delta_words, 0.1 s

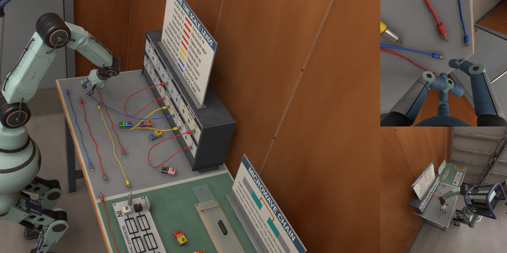R -271 1358 1642, -43 83 36, -64 -56 53, 31, tips 0 28 103, 18 10 147, -19 10 146. Base. Camera 1418, 11 68 72, 99 -16 0

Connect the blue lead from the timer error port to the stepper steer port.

R left 2 down 20 ccw 2 tipleft 1 close 1t500500500i500500500m500500500 B500500500
